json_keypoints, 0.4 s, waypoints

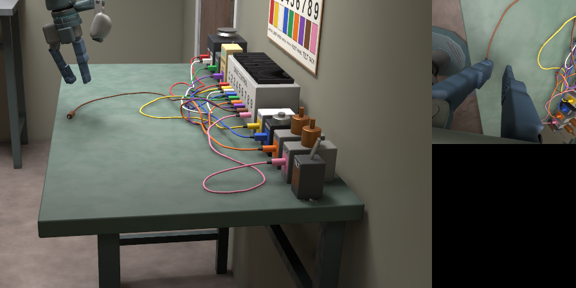R 501 66 97, 21 -11 -97, 85 -47 24, 22. Base. Camera 133 -1436 520, 41 83 -36, 90 -43 4
{"arm": {"points": [475.3, 79.5, 213.0, 482.9, 75.6, 91.5, 518.9, 55.8, 101.7]}, "base": [0.0, 0.0, 0.000]}

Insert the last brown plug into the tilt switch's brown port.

{"arm": {"points": [428.1, 75.1, 213.3, 435.6, 71.3, 91.7, 471.7, 51.4, 101.9]}, "base": [-0.1, -0.1, 0.000]}
